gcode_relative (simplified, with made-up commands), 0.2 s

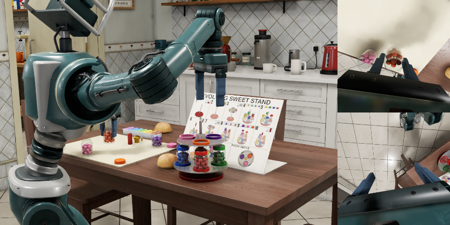R 339 -362 370, -1 0 -100, 0 100 0, 110. L 279 507 101, 1 1 -100, 64 -77 0, 48. Base. Camera -233 -1522 575, 36 92 -18, 93 -37 -2

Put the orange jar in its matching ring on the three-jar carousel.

T2 G91 G1 X17.8 Y-39.8 Z18.0 A-0.3 B0.2 C0.5 S39.2
